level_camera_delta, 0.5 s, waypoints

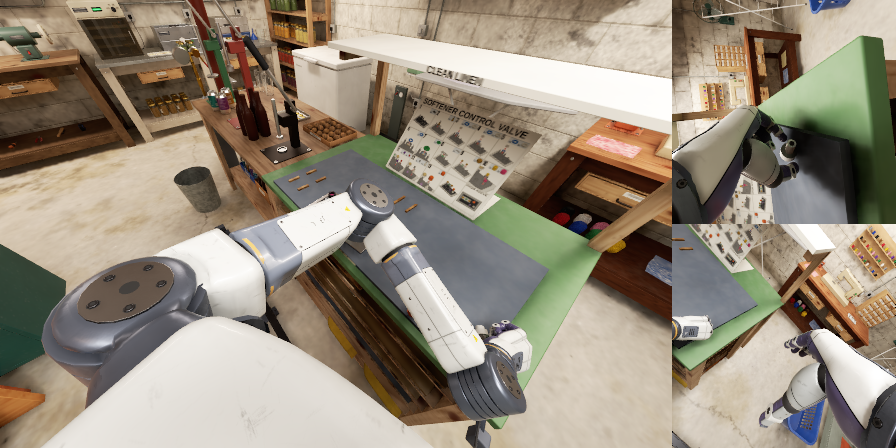R 420 207 -97, 0 100 0, 60 0 80, 96, tips 15 -12 123, 21 106 124, 4 106 125, -13 107 122, -28 104 102. L 328 532 159, 10 71 70, -99 0 15, 21, tips 15 -22 124, 15 -72 126, 6 -44 74, -10 -40 66, -21 -39 59. Base. Head 37 47. Camera 1401, 0 73 68, 100 0 0

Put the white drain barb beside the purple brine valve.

R500500500 L500501500500500500491t500494500i500506500m500500499r500500500l500500500 B500500500 E500500
